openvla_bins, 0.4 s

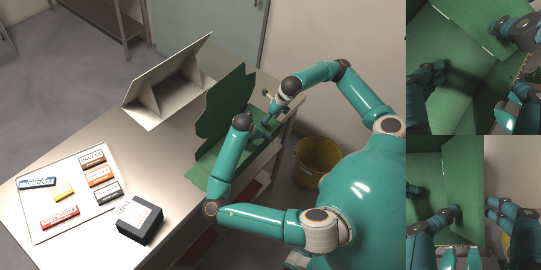R 267 -61 1430, -18 47 86, 66 -60 46, 40, tips 0 -30 145, 12 27 146, -12 26 146. L 213 21 1401, 33 25 91, 94 -4 -33, 91, tips 0 56 145, 12 -51 147, -12 -53 144. Base. Camera 1158, 0 -61 -79

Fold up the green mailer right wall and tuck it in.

129 137 138 121 138 125 63 128 130 128 128 125 128 128 126 128 128 128 128 128 128 128 177 128 128 128 128 128 128 128 128 128 128 128 128
